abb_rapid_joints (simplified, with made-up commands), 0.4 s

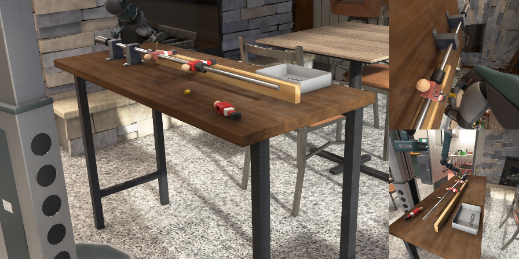R joints -6 71 122 -68 -59, 527 26 108, 53 -46 -71, 66 75 1, 1, tips 18 36 106, 19 58 107, 7 45 61. Torso joints 900. Base. Camera -786 -1286 442, 70 62 -34, 65 -76 -6
MoveAbsJ [-5.8,70.7,121.9,-68.4,-58.6], v10, fine, tool0;
g_MoveTo 1.0;
Set_thumb [18.1,35.7,105.7];
Set_index [19.1,58.0,107.1];
Set_middle [6.6,45.4,61.5];
Set_torso [900.1];
Set_base [0.0,0.0,0.0];

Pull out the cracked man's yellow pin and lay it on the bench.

MoveAbsJ [-0.9,70.2,125.5,-71.3,-42.5], v100, fine, tool0;
g_MoveTo 0.0;
Set_thumb [17.3,38.0,103.7];
Set_index [19.2,54.4,104.5];
Set_middle [6.6,45.2,62.1];
Set_base [-0.1,0.0,0.0];
